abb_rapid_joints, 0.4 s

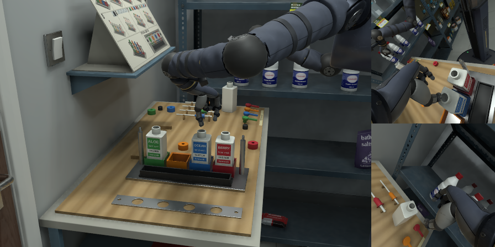R joints 35 11 -30 90 -19 -92 59, 642 -207 213, 17 -14 -98, 77 -60 22, 36, tips 15 11 124, 15 81 125, 6 44 74, -10 40 66, -21 39 60. L joints 29 74 -46 98 117 -74 -92, 388 340 181, -1 -8 -100, 18 98 -8, 26, tips 16 -18 124, 15 -73 126, 7 -43 69, -10 -41 60, -22 -41 54. Torso joints 845. Base. Camera -342 1260 610, 63 -70 -35, -75 -67 -1
T_ROB_R: MoveAbsJ [34.9,10.9,-30.1,89.9,-18.7,-92.4,59.2], vmax, fine, tool0;
T_ROB_R: g_MoveTo 36.3;
T_ROB_R: Set_thumb [15.1,11.2,124.4];
T_ROB_R: Set_index [15.5,81.1,125.2];
T_ROB_R: Set_middle [6.1,43.8,74.3];
T_ROB_R: Set_ring [-10.0,39.9,66.0];
T_ROB_R: Set_little [-21.2,38.9,59.8];
T_ROB_L: MoveAbsJ [29.4,74.2,-45.8,98.1,116.6,-73.8,-91.9], vmax, fine, tool0;
T_ROB_L: g_MoveTo 25.7;
T_ROB_L: Set_thumb [15.7,-17.7,124.2];
T_ROB_L: Set_index [15.4,-73.3,125.8];
T_ROB_L: Set_middle [6.7,-43.5,68.6];
T_ROB_L: Set_ring [-10.1,-40.8,60.1];
T_ROB_L: Set_little [-21.7,-40.6,54.4];
Set_torso [844.6];
Set_base [0.0,0.0,0.0];

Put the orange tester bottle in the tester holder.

T_ROB_R: MoveAbsJ [44.7,2.0,-27.7,67.2,-19.9,-94.6,70.4], vmax, fine, tool0;
T_ROB_R: g_MoveTo 30.3;
T_ROB_R: Set_thumb [14.9,13.3,124.4];
T_ROB_R: Set_index [14.4,80.2,125.3];
T_ROB_R: Set_middle [6.1,43.7,74.8];
T_ROB_R: Set_ring [-10.0,40.9,66.0];
T_ROB_R: Set_little [-21.4,39.0,60.3];
T_ROB_L: MoveAbsJ [23.1,73.3,-43.4,104.5,126.0,-58.5,-85.3], vmax, fine, tool0;
T_ROB_L: g_MoveTo 23.6;
T_ROB_L: Set_thumb [14.7,-19.9,124.2];
T_ROB_L: Set_index [15.4,-73.9,125.8];
T_ROB_L: Set_middle [6.7,-43.5,73.6];
T_ROB_L: Set_ring [-10.1,-39.8,65.1];
T_ROB_L: Set_little [-21.6,-39.8,58.3];
